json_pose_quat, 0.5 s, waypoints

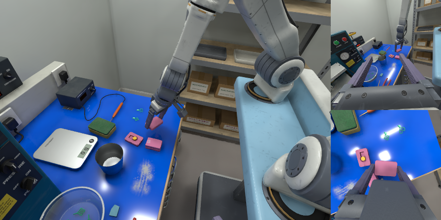R 651 -82 827, 24 -10 -96, -50 -86 -3, 65. L 494 327 1081, 57 -79 -23, -82 -55 -13, 80. Camera 533 380 1344, 12 -72 -69, -97 -23 7
{"right": {"position": [0.651, -0.082, 0.827], "rotation": [0.019, 0.956, -0.261, 0.133], "gripper": 0.065}, "left": {"position": [0.494, 0.327, 1.081], "rotation": [0.245, 0.672, -0.403, 0.571], "gripper": 0.080}}

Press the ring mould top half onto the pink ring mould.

{"right": {"position": [0.666, -0.068, 0.826], "rotation": [-0.022, 0.989, -0.056, 0.135], "gripper": 0.055}}
